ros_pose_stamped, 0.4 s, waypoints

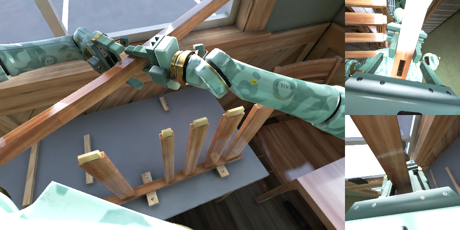R 436 215 1166, 22 96 -17, 14 -20 -97, 34. L 395 210 1165, -43 -90 11, -15 19 97, 100. Base. Head 17 53. Camera 123 22 1408, 57 18 -80, 29 -96 0
right_pose: {position: {x: 0.4363, y: 0.2147, z: 1.1662}, orientation: {x: -0.763, y: 0.018, z: -0.132, w: 0.632}}
right_gripper: {position: 0.0339}
left_pose: {position: {x: 0.3950, y: 0.2102, z: 1.1645}, orientation: {x: 0.632, y: -0.215, z: -0.085, w: 0.740}}
left_gripper: {position: 0.0999}
base: {forward: 0.0000, left: 0.0000, turn_left: 0.000}
head: {pan: 0.298, tilt: 0.926}

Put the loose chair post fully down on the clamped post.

right_pose: {position: {x: 0.4348, y: 0.2144, z: 1.1680}, orientation: {x: -0.765, y: 0.020, z: -0.129, w: 0.631}}
right_gripper: {position: 0.0000}
left_pose: {position: {x: 0.4091, y: 0.2406, z: 1.1640}, orientation: {x: 0.632, y: -0.215, z: -0.084, w: 0.740}}
